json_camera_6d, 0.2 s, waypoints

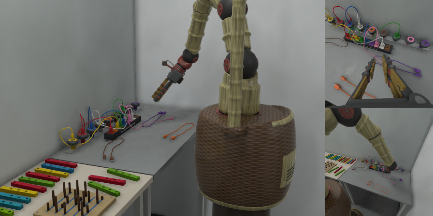R -28 -56 2284, -61 76 22, 0 -28 96, 23. Base. Camera 734, 0 -96 -28
{"arm": {"position": [-0.028, -0.056, 2.284], "rotation": [-0.790, -0.588, -0.173, 0.000, -0.282, 0.959], "gripper": 0.023}, "base": [0.000, 0.000, 0.000]}

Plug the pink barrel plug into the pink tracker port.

{"arm": {"position": [-0.008, -0.061, 2.303], "rotation": [-0.876, -0.412, -0.252, -0.140, -0.283, 0.949], "gripper": 0.023}, "base": [0.000, 0.000, -0.001]}
